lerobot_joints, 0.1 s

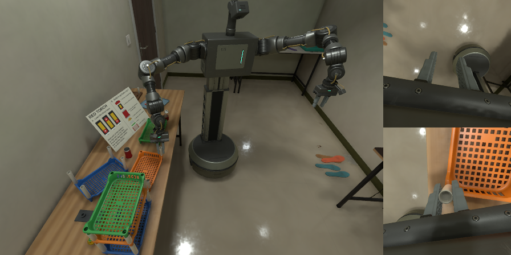R joints 81 60 -117 79 -36 -6 110, 563 -535 80, 37 -1 -93, -1 -100 1, 18. L joints 120 39 -128 81 -76 25 120, 571 417 337, 1 0 -100, -13 -99 0, 36. Torso joints 812. Base. Camera 1365 -481 943, -75 13 -65, 16 99 1
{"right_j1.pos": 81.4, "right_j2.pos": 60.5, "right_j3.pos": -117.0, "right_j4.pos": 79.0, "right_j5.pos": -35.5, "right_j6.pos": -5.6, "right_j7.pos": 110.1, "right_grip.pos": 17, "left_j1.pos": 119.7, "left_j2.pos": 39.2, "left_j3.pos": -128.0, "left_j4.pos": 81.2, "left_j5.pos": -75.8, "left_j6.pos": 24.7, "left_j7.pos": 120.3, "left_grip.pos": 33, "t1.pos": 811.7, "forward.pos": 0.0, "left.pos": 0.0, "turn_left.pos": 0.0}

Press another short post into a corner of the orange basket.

{"right_j1.pos": 78.6, "right_j2.pos": 58.1, "right_j3.pos": -117.6, "right_j4.pos": 74.2, "right_j5.pos": -33.8, "right_j6.pos": -2.7, "right_j7.pos": 109.4, "right_grip.pos": 0, "left_j1.pos": 119.3, "left_j2.pos": 37.6, "left_j3.pos": -128.2, "left_j4.pos": 79.4, "left_j5.pos": -76.1, "left_j6.pos": 25.6, "left_j7.pos": 119.8, "left_grip.pos": 33, "t1.pos": 809.6, "forward.pos": 0.1, "left.pos": 0.0, "turn_left.pos": 0.0}
